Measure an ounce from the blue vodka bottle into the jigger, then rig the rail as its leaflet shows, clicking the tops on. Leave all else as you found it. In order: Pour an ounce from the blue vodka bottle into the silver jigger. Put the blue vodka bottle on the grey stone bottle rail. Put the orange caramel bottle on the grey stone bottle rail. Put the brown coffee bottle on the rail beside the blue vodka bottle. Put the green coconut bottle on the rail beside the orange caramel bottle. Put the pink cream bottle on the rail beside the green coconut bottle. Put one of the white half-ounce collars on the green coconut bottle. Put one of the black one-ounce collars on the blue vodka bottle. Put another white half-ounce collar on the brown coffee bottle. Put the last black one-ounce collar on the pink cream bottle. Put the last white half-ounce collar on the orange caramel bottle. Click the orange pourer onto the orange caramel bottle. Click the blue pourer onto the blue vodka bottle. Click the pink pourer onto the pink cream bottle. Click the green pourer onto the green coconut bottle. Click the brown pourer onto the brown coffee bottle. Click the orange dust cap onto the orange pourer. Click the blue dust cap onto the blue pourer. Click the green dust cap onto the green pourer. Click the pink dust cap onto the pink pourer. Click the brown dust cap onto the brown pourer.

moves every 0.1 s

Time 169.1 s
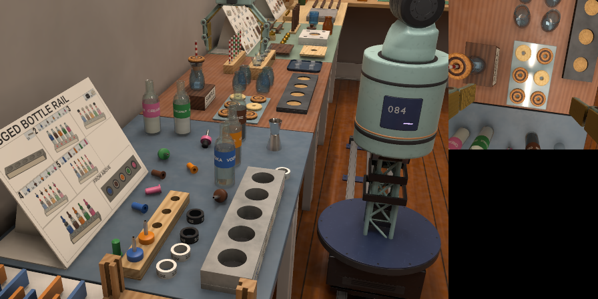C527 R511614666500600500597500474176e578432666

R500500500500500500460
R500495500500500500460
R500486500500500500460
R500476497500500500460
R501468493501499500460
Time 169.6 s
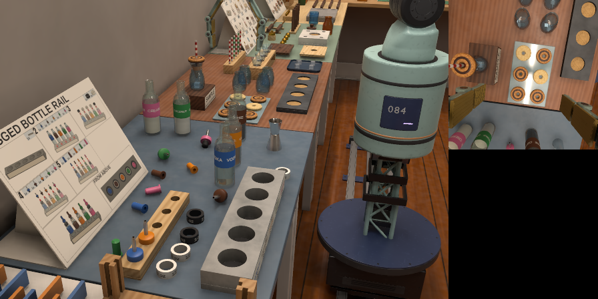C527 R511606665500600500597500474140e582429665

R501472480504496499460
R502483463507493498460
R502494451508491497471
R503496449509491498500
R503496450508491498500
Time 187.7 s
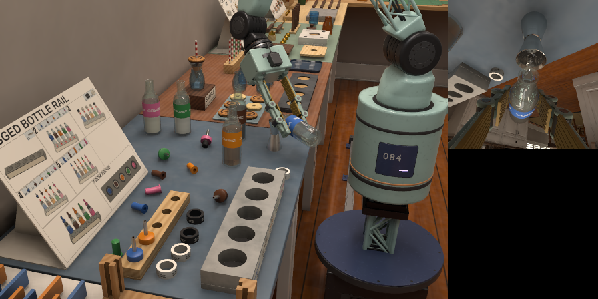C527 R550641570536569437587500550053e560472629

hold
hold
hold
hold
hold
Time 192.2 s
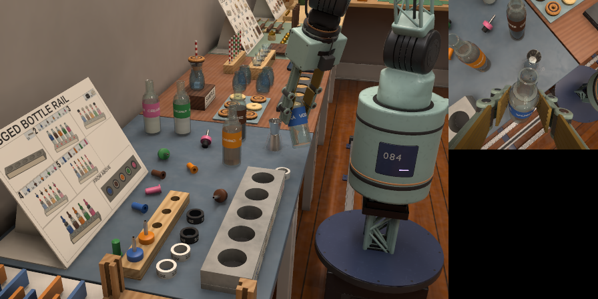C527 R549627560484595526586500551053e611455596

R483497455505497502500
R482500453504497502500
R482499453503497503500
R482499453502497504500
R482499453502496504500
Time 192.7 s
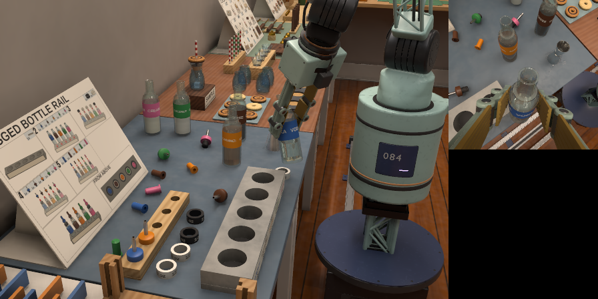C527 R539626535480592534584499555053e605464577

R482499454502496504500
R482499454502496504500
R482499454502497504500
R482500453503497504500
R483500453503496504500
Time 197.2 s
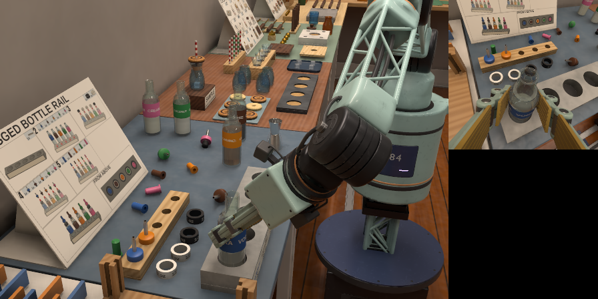C527 R504639443453574548571499570053e590541506

R500505500
R500504500
R500500500
hold
hold
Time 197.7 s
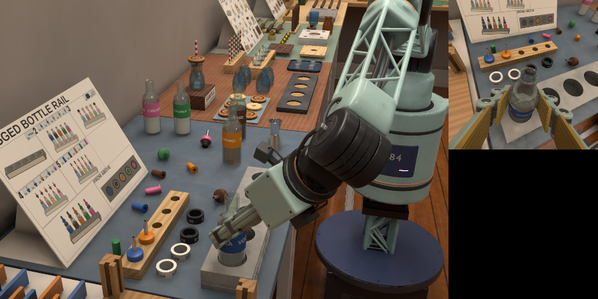C527 R504640443453574548571499570053e590541505

hold
hold
hold
R500500501500500500521
hold
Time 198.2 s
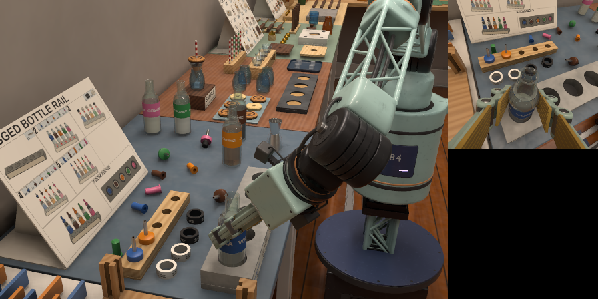C527 R504640444453574548571500570057e590541506

hold
hold
hold
R502495498
R505487495
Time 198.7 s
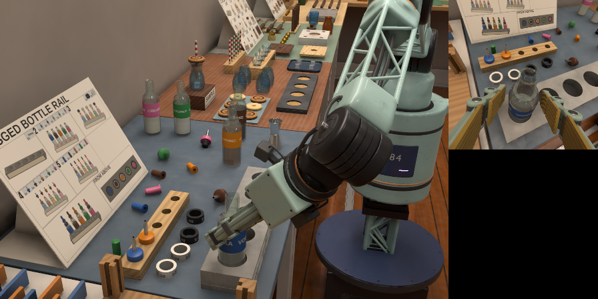C527 R504639443453574548571500570074e590540506

R509477491
R512470488
R512465488
R511463489
R507460496
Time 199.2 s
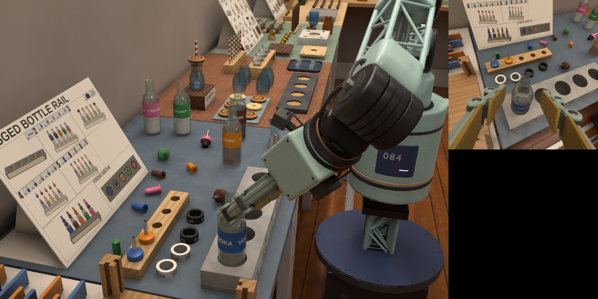C527 R511621437453575547571500571074e595538505

R503458504500501500500
R500465519498502498500
R499478531497502496500
R498487541496503495500
R499493545494503494500
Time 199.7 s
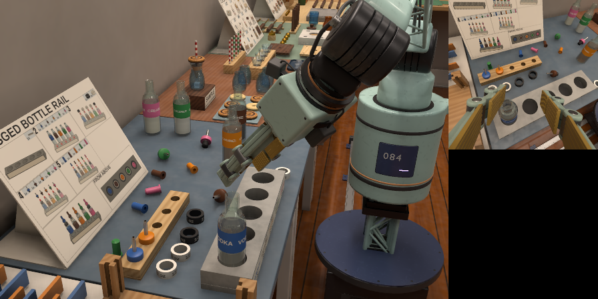C527 R510608449457578545572500569074e595519516

R499496548494503493500
R499497549493504493500
R499499548493504493500
R499499549494504493500
R499499548494504493500
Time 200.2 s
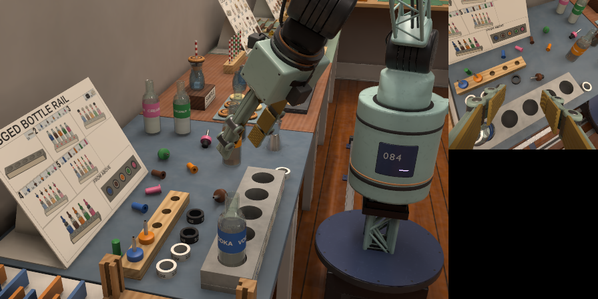C527 R510608477467587537576501565074e593493539

R498499548494504493500
R498498549493504493500
R498499549493504493500
R498498549494503493500
R498499548494503494500
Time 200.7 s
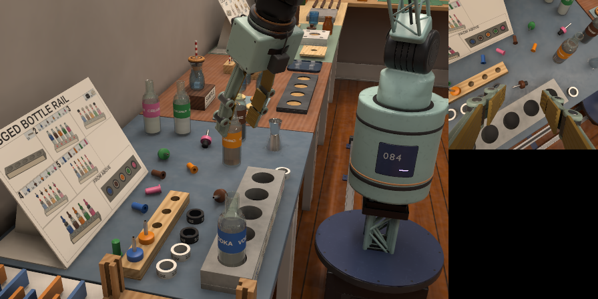C527 R509608503478594527580501561074e592477562

R499499548494504494500
R499499548494504494500
R498499549494503494500
R498499549494503494500
R498499549494503495500
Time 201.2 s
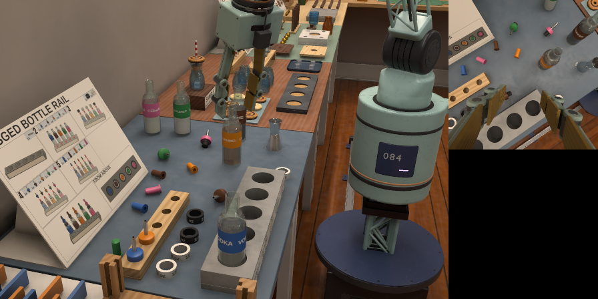C527 R508608529488598516583501556074e592466583

R498499549494503495500
R499499549494503495500
R498499548494504495500
R499500547495503495500
R499501546495503495500
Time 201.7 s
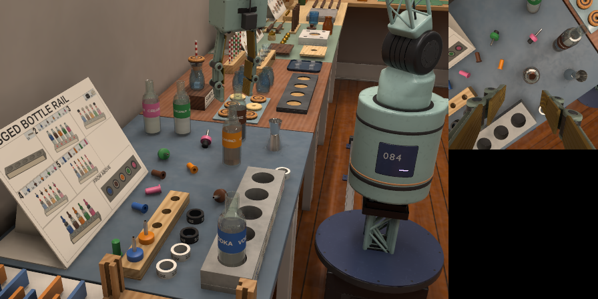C527 R507607552496600505586501552074e593459603

R499505537496502496500
R499510523498502498500
R500511509
R500506503
R500501500
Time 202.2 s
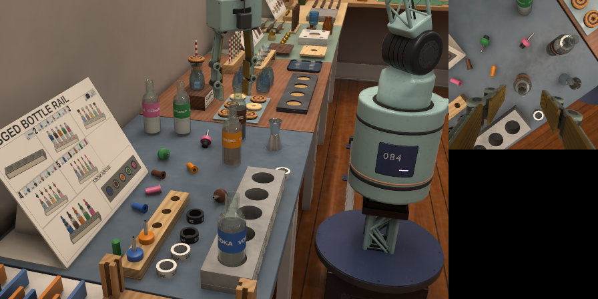C527 R507611564500600500587500549074e592458609

hold
hold
R500506500500500500475
R499512500
R498519499
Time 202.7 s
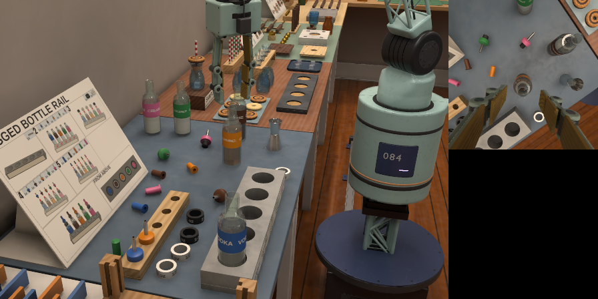C527 R507614564500600501587500549069e590459608

R499522499
R499523499
R500522500
R500518500
R501514501
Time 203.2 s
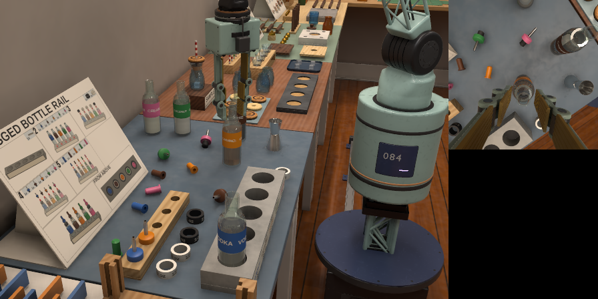C527 R506626563500600501587500549049e584462605

R500508500
hold
hold
hold
R500500500500500500465
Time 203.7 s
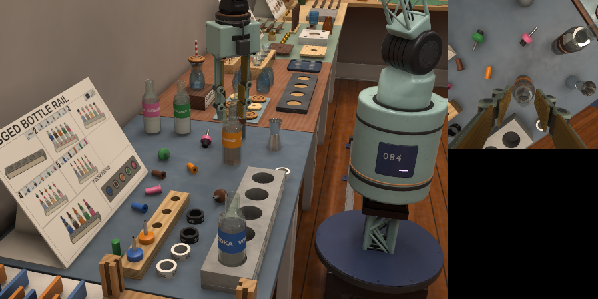C527 R506627563500600501587500549049e583463604

hold
hold
hold
hold
hold
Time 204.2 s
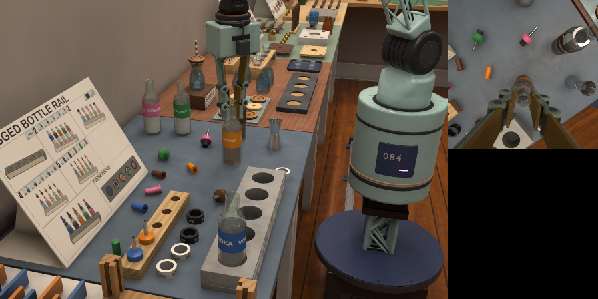C527 R506627563500600501587500549026e583463604

R500498500
R500492500
R500483500
R500471497
R501463491
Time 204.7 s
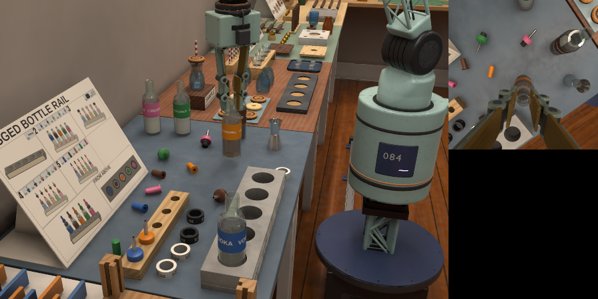C527 R506618562500600501587500549026e586461606

R503462480
R503469468
R503482459
R504492455
R505499453
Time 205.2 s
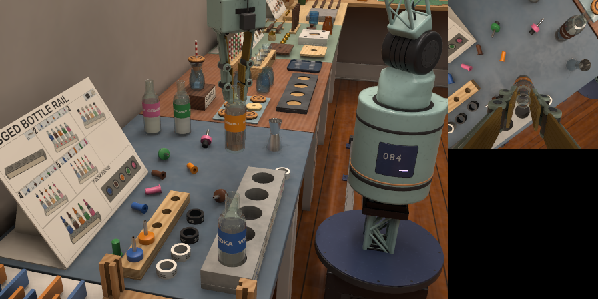C527 R508607543500600502587499549026e591460600

R505501453
R505500453
R505501452
R505501453
R505501453
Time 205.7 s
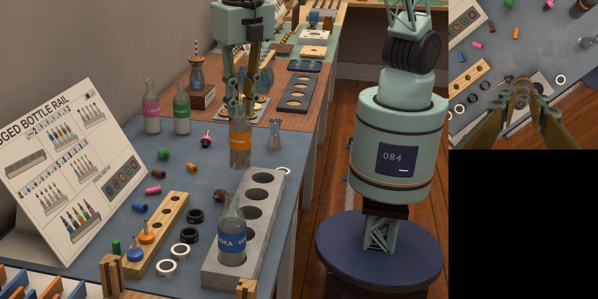C527 R511608518500600502587499549026e589466587

R505500453
R505501453
R504501453
R504501453
R504501455
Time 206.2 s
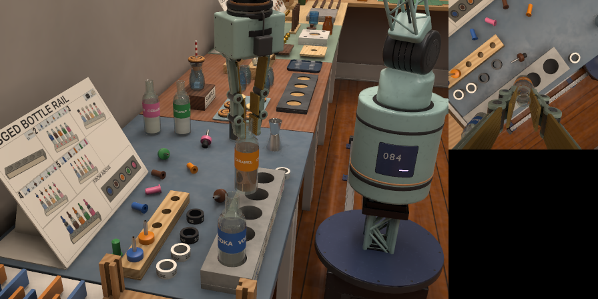C527 R514608493500600502587499549026e586474572

R504504459
R503508472
R501511486
R500507496
R500502499
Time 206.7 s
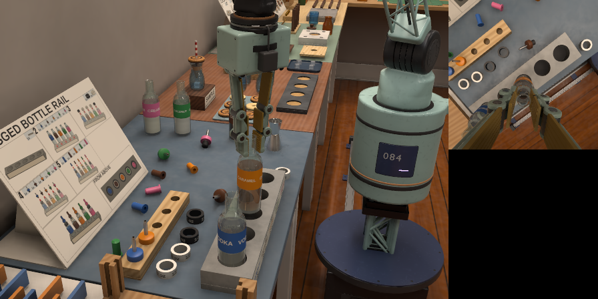C527 R514612483500600501587500549026e585479564

hold
hold
R500500501
R500502500
R501504500
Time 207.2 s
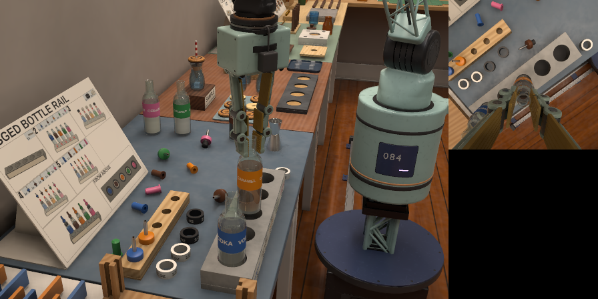C527 R515613483500600501587500549026e585479564

R501505500
R501505501
R501505500
R501504500
R500504500
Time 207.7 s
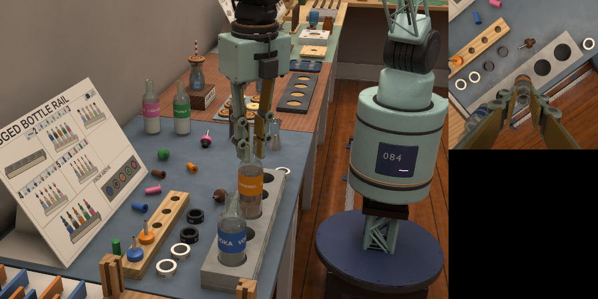C527 R515616483500600501587500549026e584480563

R500504500
R500505500
R500504500
R500505500
R500505500
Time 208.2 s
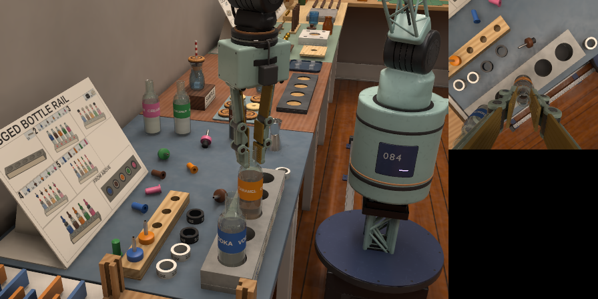C527 R515619483500600501587500549026e584481562

R500505500
R500504501
R500505501
R500505500
R500505500
